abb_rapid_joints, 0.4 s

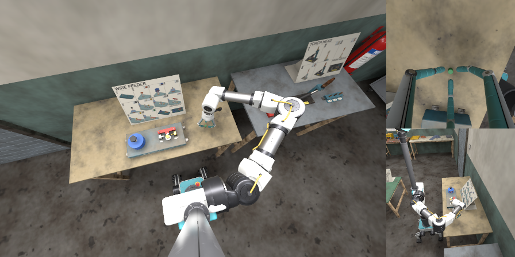R joints 115 52 -120 110 -84 73 73, 476 -202 36, 0 0 -100, -94 34 0, 35, tips 0 -24 200, 21 12 199, -20 12 200. Torso joints 276. Base. Camera 119 -22 975, 35 -8 -93, -24 -97 0
MoveAbsJ [114.6,52.5,-119.7,109.7,-84.1,73.1,73.0], vmax, fine, tool0;
g_MoveTo 34.8;
Set_thumb [0.0,-23.8,199.7];
Set_index [20.8,12.2,199.4];
Set_middle [-20.3,11.7,199.7];
Set_torso [276.4];
Set_base [0.0,0.0,0.0];

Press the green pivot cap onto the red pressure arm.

MoveAbsJ [112.8,52.3,-120.1,109.4,-85.8,71.5,73.4], vmax, fine, tool0;
g_MoveTo 34.5;
Set_thumb [0.0,-23.7,199.8];
Set_index [21.3,12.1,199.4];
Set_middle [-20.2,11.5,199.7];
Set_base [0.1,-0.2,0.0];
